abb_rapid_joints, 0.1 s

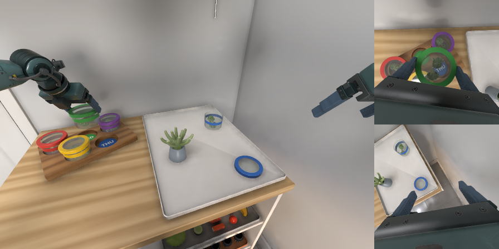R joints 122 62 -95 109 -85 81 36, 493 -261 1111, 51 14 -85, 23 -97 -2, 105. L joints 122 74 -115 91 -97 68 30, 542 485 1013, 52 11 -85, 22 -98 1, 93. Torso joints 331. Base. Head 12 33. Camera 117 18 1279, 82 17 -54, 20 -98 0
T_ROB_R: MoveAbsJ [122.1,62.2,-94.7,109.0,-85.5,80.5,35.6], vmax, fine, tool0;
T_ROB_R: g_MoveTo 105.1;
T_ROB_L: MoveAbsJ [122.0,74.0,-114.5,90.8,-96.8,68.0,30.4], vmax, fine, tool0;
T_ROB_L: g_MoveTo 93.3;
Set_torso [330.5];
Set_base [0.0,0.0,0.0];
Set_head [11.5,33.0];

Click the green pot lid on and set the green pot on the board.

T_ROB_L: MoveAbsJ [117.7,73.9,-113.9,81.1,-92.7,62.8,18.7], vmax, fine, tool0;
T_ROB_L: g_MoveTo 82.2;
